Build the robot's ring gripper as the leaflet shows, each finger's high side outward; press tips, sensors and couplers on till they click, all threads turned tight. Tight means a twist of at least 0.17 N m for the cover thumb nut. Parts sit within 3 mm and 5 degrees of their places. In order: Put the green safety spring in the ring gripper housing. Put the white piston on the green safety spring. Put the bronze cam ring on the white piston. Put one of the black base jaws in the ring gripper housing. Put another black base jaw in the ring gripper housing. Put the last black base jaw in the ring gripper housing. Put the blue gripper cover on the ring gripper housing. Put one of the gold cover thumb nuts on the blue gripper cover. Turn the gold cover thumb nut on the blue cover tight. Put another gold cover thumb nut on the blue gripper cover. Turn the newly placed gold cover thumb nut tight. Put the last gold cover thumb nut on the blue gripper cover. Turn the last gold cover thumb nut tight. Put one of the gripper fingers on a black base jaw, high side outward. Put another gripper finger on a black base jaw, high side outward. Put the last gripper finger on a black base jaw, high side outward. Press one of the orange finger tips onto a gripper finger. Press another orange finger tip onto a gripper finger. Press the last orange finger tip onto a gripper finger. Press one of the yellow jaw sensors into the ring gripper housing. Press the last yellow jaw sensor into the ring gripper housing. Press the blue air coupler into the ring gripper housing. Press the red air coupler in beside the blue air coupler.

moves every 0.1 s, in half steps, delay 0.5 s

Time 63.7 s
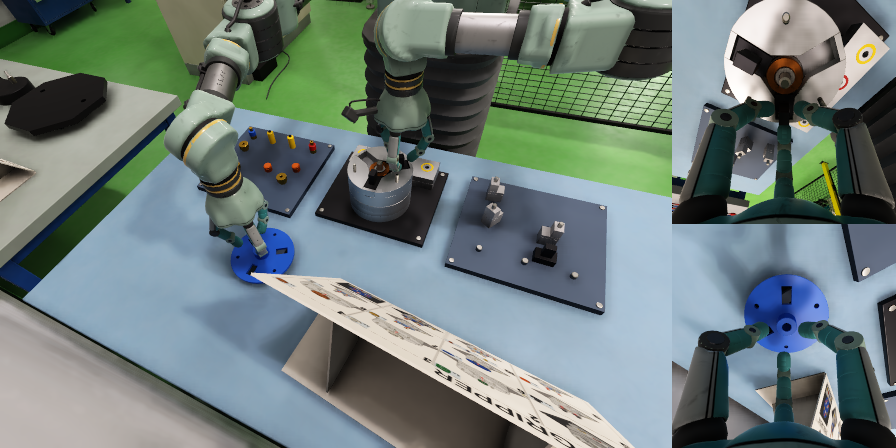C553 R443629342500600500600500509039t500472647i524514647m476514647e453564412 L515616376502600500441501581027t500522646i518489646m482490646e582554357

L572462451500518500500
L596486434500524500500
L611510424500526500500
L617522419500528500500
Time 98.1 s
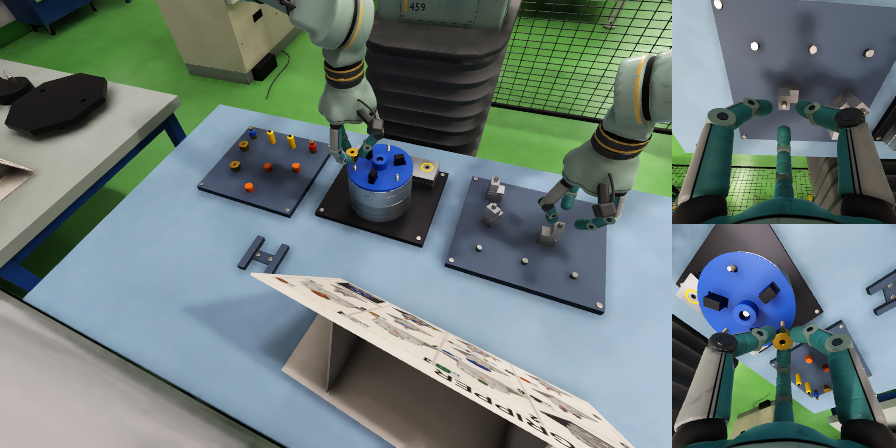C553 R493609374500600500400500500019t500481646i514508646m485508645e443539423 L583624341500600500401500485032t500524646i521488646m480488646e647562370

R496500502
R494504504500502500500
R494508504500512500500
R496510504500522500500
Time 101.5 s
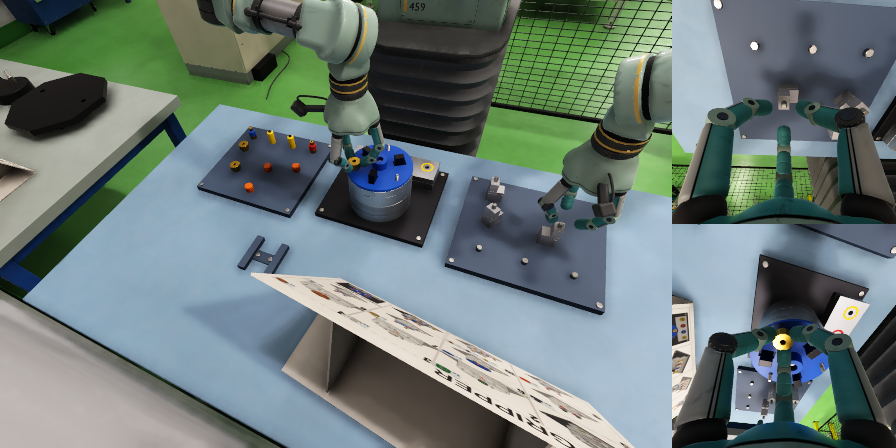C553 R493614374500600500578500563019t500481645i515508646m485508645e441554421 L582624341500600500401500485032t500524646i521488646m480488646e647562370

R498498502498642500500
R498498502498620500500
R498498502500590500500
R498498504500556500500
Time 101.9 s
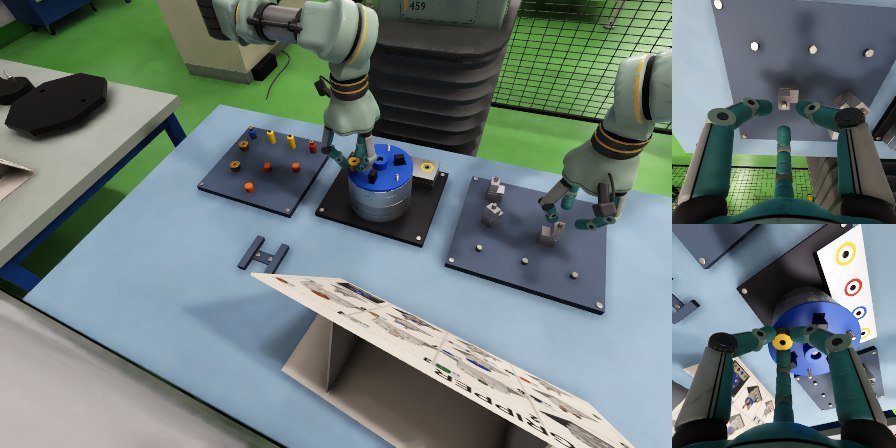C553 R493614374500600500598500480019t500481645i514508645m485508645e441561421 L583624341500600500401500485032t500524646i521488646m480488646e647562370

Rt500512495i486491492m512490493
R498498504t500510496i488492494m510491494
Rt500512495i486491492m513490492
Rt500513494i484489491m515489491
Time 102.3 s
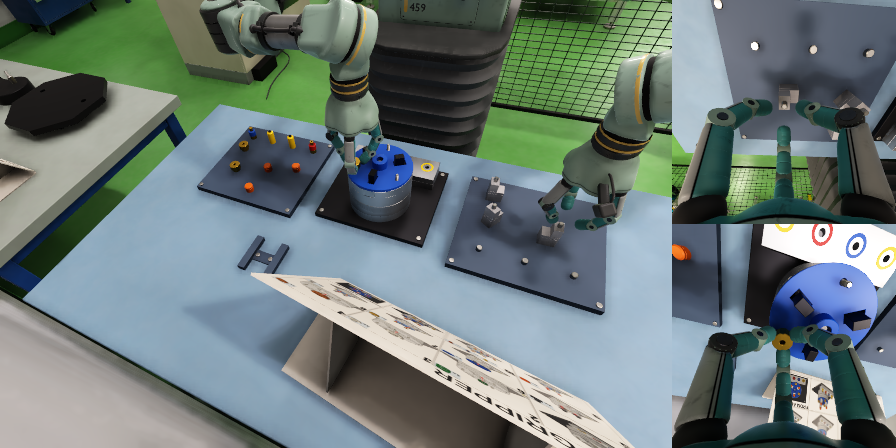C553 R493614373500600500569500427019t500481645i514508645m485508645e442566420 L583624341500600500401500485032t500524646i521488646m480488646e647562370

Rt500514493i483489489m516488490
Rt500511495i487491492m512491493
R498494504t500504499i496497498m504497498
R498488504t500499500i501500500m499500500
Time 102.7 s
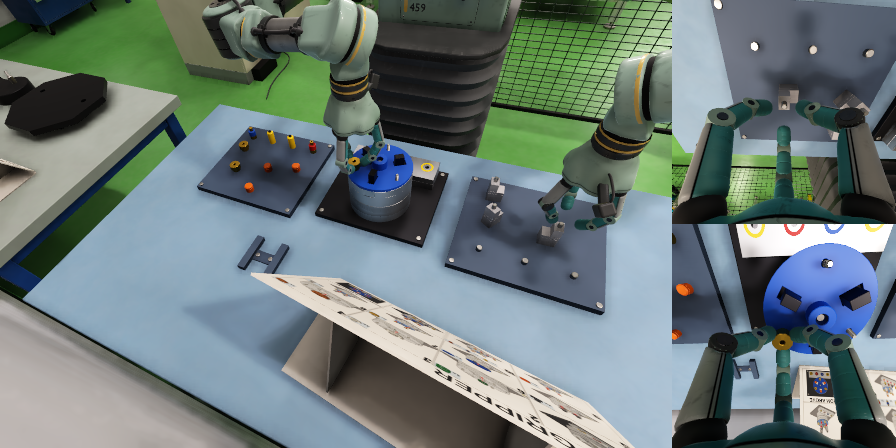C553 R493614373500600500555500416019t500481646i514508646m484508645e442566420 L582624341500600500401500485032t500524646i521488646m480488646e647562370

R498486504t500498500i502501500m498501500
R498486504500498500500t500497500i502501500m498501500
R500488504500484500500
R500494502500464500500t500499500
R500496502500428500500i503502500m499501500
R500498502500394500500t500499500m498501500
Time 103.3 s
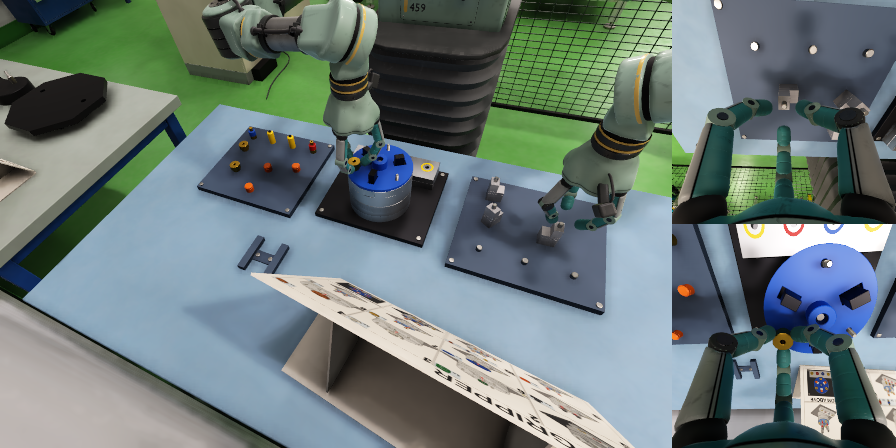C553 R493613373500600500554500416023t500479646i516509646m483509646e442566420 L582624341500600500401500485032t500524646i521488646m480488646e647562370

R498498502500370500500i503502500m498502500
R498498504500358500500
R498496504500354500500m499501501
R500498504500352498500
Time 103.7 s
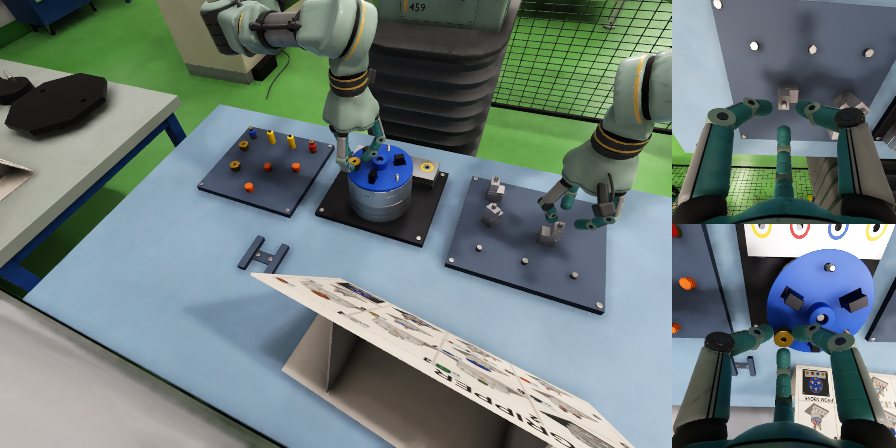C553 R493612373499600500572501430027t500478646i518510646m481510646e442564420 L582624341500600500401500485032t500524646i521488646m480488646e647562370

R500496502500352498500
R500498502500352500500
R498498502500352500500
R498498504500352500500
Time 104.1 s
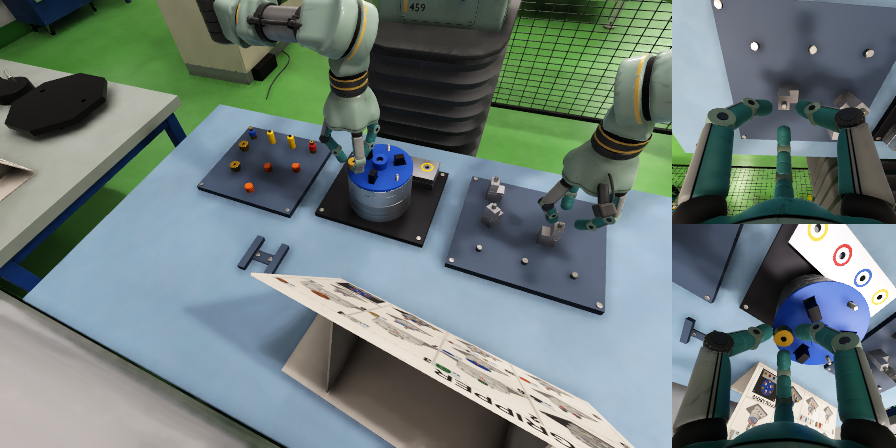C553 R493612373499600500599501487031t500477646i520512646m479512646e441558421 L582624341500600500401500485032t500524646i521488646m480488646e647562370

R498498504500352500500
R498496504500352500500
R500496504500352500500
R500496502500352500500
